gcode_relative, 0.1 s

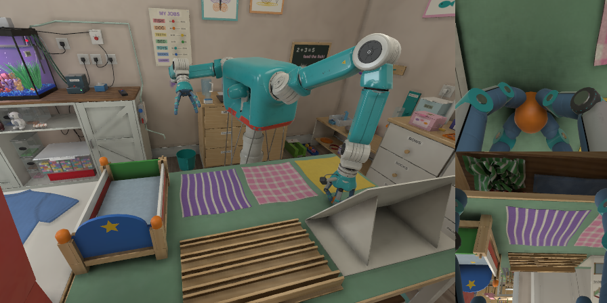R 396 7 226, 7 55 -83, -62 67 40, 126, tips 0 -73 123, 72 0 123, 0 72 123, -72 0 123. L 3 603 10, 1 0 -100, 56 -83 1, 17, tips 0 15 122, 15 0 122, 0 -16 122, -16 0 122. Base. Camera 630 956 546, -38 -78 -50, -91 42 3

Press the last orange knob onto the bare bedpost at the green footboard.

T2 G91 G1 X0.0 Y0.0 Z0.0 A0.0 B0.0 C0.0 S2.3
